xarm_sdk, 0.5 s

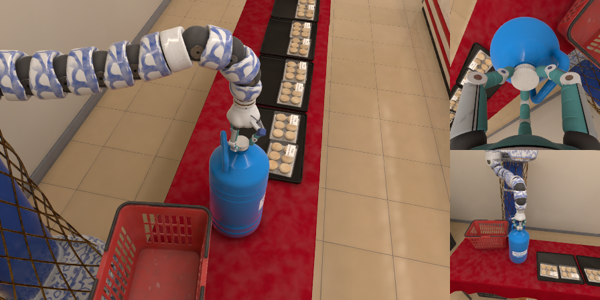R 807 213 419, 0 0 -100, -98 -21 0, 42, tips 0 -28 146, 25 14 146, -26 15 146. Camera 910 -528 1194, -14 66 -74, 97 22 2
arm.set_servo_cartesian([806.9, 213.5, 419.3, 180.0, -0.2, -78.1])
arm.set_gripper_position(250)
arm.move_thumb(0.0, -28.3, 145.5)
arm.move_index(24.6, 14.2, 145.9)
arm.move_middle(-26.0, 14.8, 146.0)

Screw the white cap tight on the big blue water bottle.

arm.set_servo_cartesian([806.3, 213.1, 422.1, 179.9, -0.2, -103.9])
arm.set_gripper_position(160)
arm.move_thumb(0.0, -7.3, 136.5)
arm.move_index(-3.3, -1.8, 130.0)
arm.move_middle(2.7, -1.2, 129.8)
